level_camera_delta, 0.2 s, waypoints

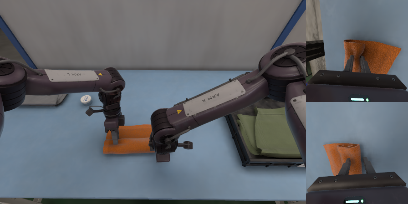R 32 617 272, -1 95 31, 5 31 -95, 40. L -161 608 309, 2 90 -44, -4 44 90, 20. Base. Head 0 49. Camera 646, 0 76 66, 100 0 0

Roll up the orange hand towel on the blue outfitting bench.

R500503500 L500492500500500500510 B500500500 E504500
